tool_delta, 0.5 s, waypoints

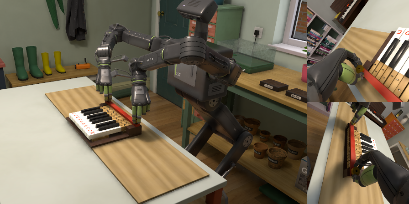R -197 591 1412, 0 100 -1, 13 -1 -99, 21, tips 15 28 124, 24 64 125, 6 64 125, -9 40 60, -21 39 54. L -50 589 1189, 0 100 0, -14 0 99, 21, tips 16 -29 124, 24 -64 125, 7 -65 125, -10 -40 60, -21 -39 54. Base. Camera 675, 1 40 92, 100 -4 0

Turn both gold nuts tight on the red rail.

R500501500500500587485t501515496i499492498m500494497r499500497l500501498 L499500500500500586486t500485496i499509497m500508497r500499498l500499497 B500500500
